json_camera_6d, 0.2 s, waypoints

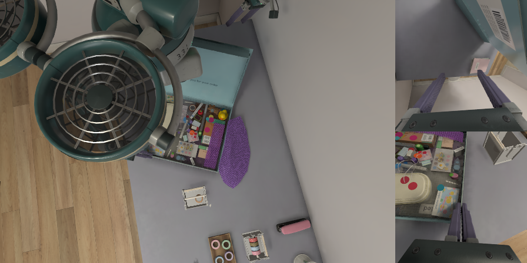R -228 116 1050, 56 27 78, -23 96 -17, 3. L 156 -441 880, -48 21 85, -75 40 -52, 80. Camera 1111, 0 -18 -98
{"right": {"position": [-0.228, 0.116, 1.050], "rotation": [0.799, 0.085, -0.595, -0.230, 0.958, -0.172], "gripper": 0.003}, "left": {"position": [0.156, -0.441, 0.880], "rotation": [0.454, 0.891, 0.034, -0.751, 0.402, -0.524], "gripper": 0.080}}

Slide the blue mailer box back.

{"right": {"position": [-0.229, 0.121, 1.048], "rotation": [0.800, 0.082, -0.595, -0.228, 0.958, -0.174], "gripper": 0.004}, "left": {"position": [0.156, -0.440, 0.880], "rotation": [0.454, 0.891, 0.025, -0.756, 0.399, -0.519], "gripper": 0.080}}
